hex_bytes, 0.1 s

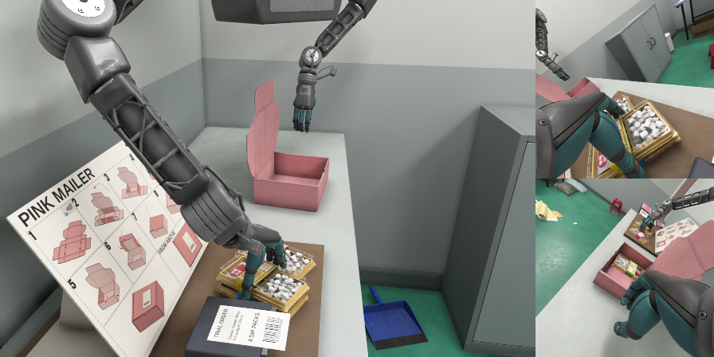R 139 408 1379, 3 99 14, -27 15 -95, 31, tips 15 24 124, 21 70 125, 3 69 125, -13 71 122. L 0 491 653, 4 100 6, -59 7 -81, 96, tips 15 9 124, 21 -102 125, 4 -103 125, -13 -103 122. Base. Camera 1358, 1 40 92, 100 -1 0

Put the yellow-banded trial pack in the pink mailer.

800800800800800800AD9800800800800800800800800800800800800800800800800800800000800800800800800800800800800800800800800800800
